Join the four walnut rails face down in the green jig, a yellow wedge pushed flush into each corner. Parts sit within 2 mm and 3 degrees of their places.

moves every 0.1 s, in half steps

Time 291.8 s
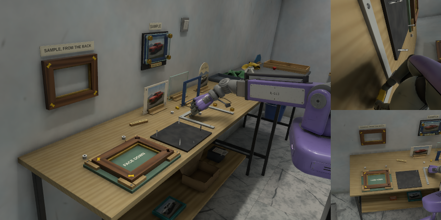C522 R547641592453576544435504424004t515530622i515565623m507532573r492528567l483531558e600594572

Rt500493500i499508501m500501503r500500503l499501504
Rm500500507r500500503l500500508
Rm500502509r500500503l500500505
Ri500501500m500502506r500501503l500500506
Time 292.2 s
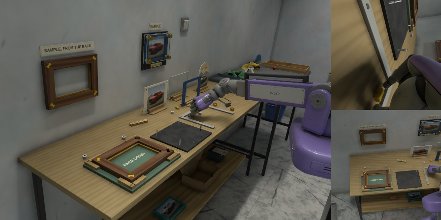C522 R547641592453576544435504424014t515524622i515572623m507533579r492528571l482531564e600594572

Rm500503505r499501503
Rm500501503r499501503l500500504
R500498500497500499500m499501503r499501503l500501502
R499498503489500490500m499501503r500501502l500501502
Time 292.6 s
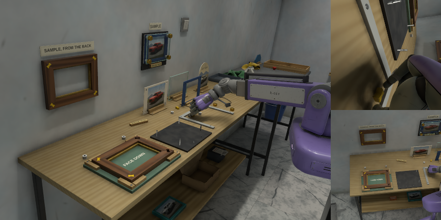C522 R547641591454577543435504424016t515523622i515572623m506536585r491530576l482531568e600594572

R497498503482498479500r500501502l500501502
R495498504477498473500
R495496504477498473500r500501501l501501502
R499500503486500482500
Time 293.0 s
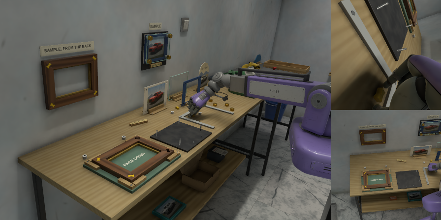C522 R546641592468590530437503422016t515523622i515572623m506536587r491531578l482532570e592590580

R500502500495500494500
R502502499
R500502500
R500504500
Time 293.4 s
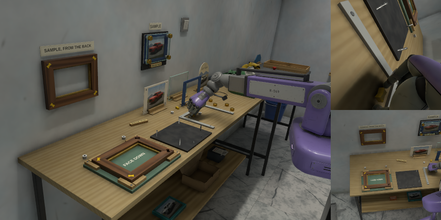C522 R546642592469590529437503422016t515523622i515572623m506536587r492532579l482533571e591590581

R500504500
R500498500
Rt501500500i501500500
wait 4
R502496499t500503500i500496500
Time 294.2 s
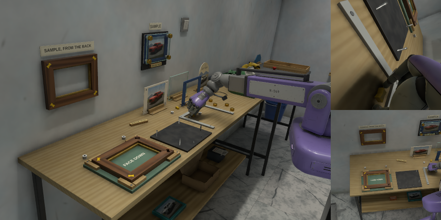C522 R546642592469590529437503422016t515523622i515572623m506536587r492532579l482533571e591590581

R502494499t500507500i500493500
Rt500510500
Rt500505500i500494500
R500498500t500505499i501495499
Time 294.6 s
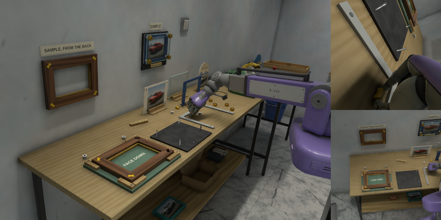C522 R546641592469590529437503422005t515531622i515564623m506536587r492532579l482533571e591590581

Rt500502499i500497500
Rt501507498i501494499m501499497r500499496l501499498
Rt501508498i501493499m501498496l501499496
Rm500498496r500499496
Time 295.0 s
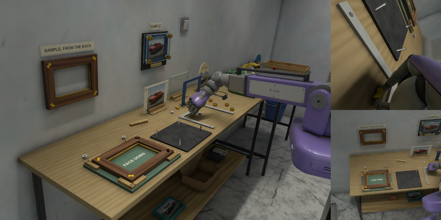C522 R546641592469590529437503422002t515532622i516563622m507535584r492531576l482532568e591590581

R502494499t501509498i501493499m500498496r500499496l502499496
R502486499m500498496r500499496l502499496
R501472497t501509497m500499496r500499496
R499456494m500499496r500499496l501500497
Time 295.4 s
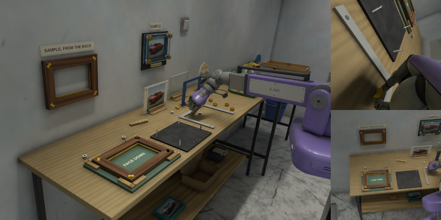C522 R546637592469590529437503422001t515532622i516563622m506533579r492530572l484530563e591587581

R492446477500494500500t501508497m500499496r500499496l500500497
R486440454500488500500m500499496r500499496
R479446428500484500500
R473458409498480501500m500500497r500500497l501501499
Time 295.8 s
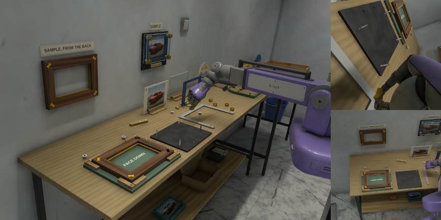C522 R543626581467590527444504417000t515532622i516562622m506532575r492529568l483530560e589578575

R468470398498476501500
R466478395498476501500
R467484392500476500500r500500497
R467488392498476501500
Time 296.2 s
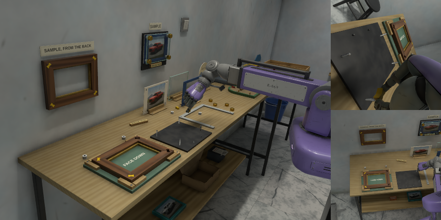C522 R537622562463591522456504410001t515532622i516562622m507532573r492529567l484531559e582574560

R468492394498474501500
R466494395498474501500
R465496391498474501500
R465496393498476501500
